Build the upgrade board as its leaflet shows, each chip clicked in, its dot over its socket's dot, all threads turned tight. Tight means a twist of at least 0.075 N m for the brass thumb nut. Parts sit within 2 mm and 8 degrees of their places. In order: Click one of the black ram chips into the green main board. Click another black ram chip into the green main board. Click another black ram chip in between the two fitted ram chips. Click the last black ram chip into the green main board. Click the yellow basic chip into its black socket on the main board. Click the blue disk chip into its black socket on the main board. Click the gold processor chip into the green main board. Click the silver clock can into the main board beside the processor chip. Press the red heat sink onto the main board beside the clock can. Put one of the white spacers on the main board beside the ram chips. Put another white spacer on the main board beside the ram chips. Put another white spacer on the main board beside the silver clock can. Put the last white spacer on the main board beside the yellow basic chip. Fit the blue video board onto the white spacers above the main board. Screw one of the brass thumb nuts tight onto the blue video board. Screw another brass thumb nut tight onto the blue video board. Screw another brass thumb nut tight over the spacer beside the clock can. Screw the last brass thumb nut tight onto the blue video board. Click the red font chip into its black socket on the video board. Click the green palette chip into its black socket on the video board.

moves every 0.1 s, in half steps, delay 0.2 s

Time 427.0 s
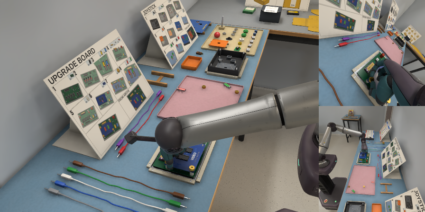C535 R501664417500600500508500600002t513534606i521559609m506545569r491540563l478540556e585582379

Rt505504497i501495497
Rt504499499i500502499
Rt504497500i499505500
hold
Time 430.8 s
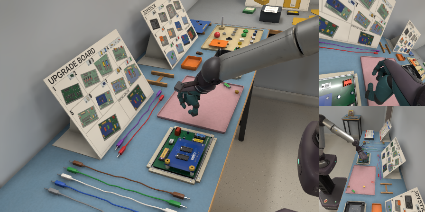C535 R522654476500600499447501585013t517527606i518567608m506544574r490540566l479539560e602553415

R543504620500464502500e516488599
R543504614502466502500e514494595
R541506610502466502500e516496597
R541506608502466500500e516502597
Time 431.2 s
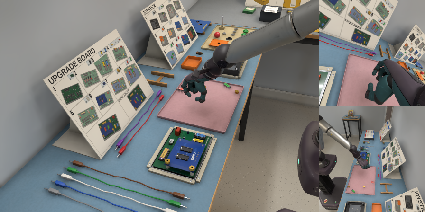C535 R528655493500600499432501574013t517527606i518567608m506544574r490540566l479539560e604551432

R541508610500466502500e514508599
R541512612500466502500
R543518614500466502500
R541524610502466502500
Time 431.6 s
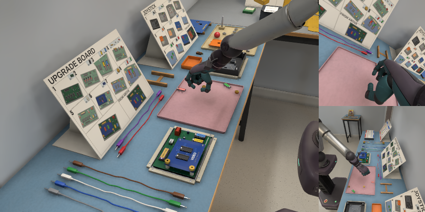C535 R534657510500600499420501560013t517527606i518567608m506544574r490540566l479539560e606552448

R538530602502468502500
R531536580502474502500
R524540557500482502500
R514534529
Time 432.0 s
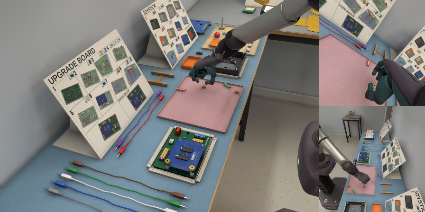C535 R541662529500600499410500543013t517527606i518567608m506544574r490540566l479539560e608556464

R507526514
hold
R502506500
hold
